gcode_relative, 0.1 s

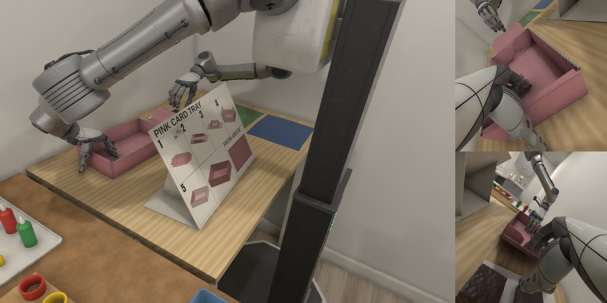R 537 -147 94, 2 40 -91, 4 91 40, 59, tips 13 13 134, 25 89 135, 6 89 135, -11 89 132. L 573 262 17, 1 -3 -100, 5 100 -3, 104, tips 9 10 133, 25 -112 135, 6 -113 135, -11 -113 132. Base. Camera -196 785 630, 40 -74 -54, -86 -51 7

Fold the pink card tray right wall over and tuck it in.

T1 G91 G1 X-0.1 Y0.3 Z-10.2
T2 G91 G1 X0.0 Y0.0 Z0.0 A0.0 B0.0 C0.0 S92.2
